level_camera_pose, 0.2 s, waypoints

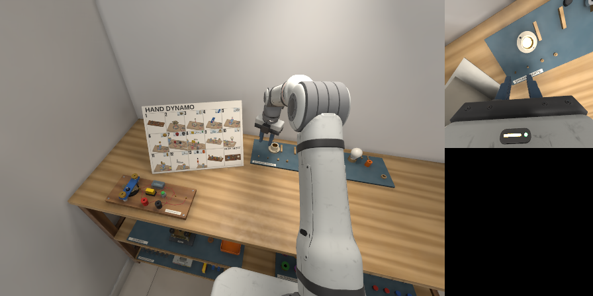R 197 622 668, 0 100 -1, 83 0 -56, 33. Base. Camera 730, 0 71 71, 100 0 0
R549656417500600499583500444033 B500500500

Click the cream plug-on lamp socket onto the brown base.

R560659424500600500590500456033
